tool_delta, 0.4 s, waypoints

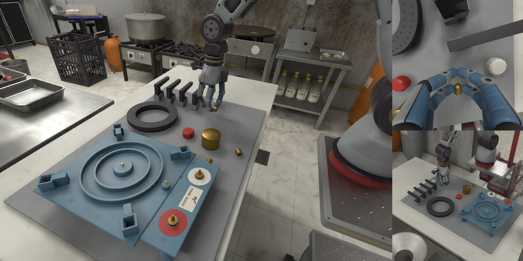R 65 361 647, 0 100 0, 62 0 79, 0, tips 18 -7 146, 18 5 146, -18 14 146, -18 -14 146. Base. Camera 417, 3 59 80, 100 -4 0

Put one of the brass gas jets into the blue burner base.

R497430481500500433500t500502499i500496498m500496498r500504498 B500500500
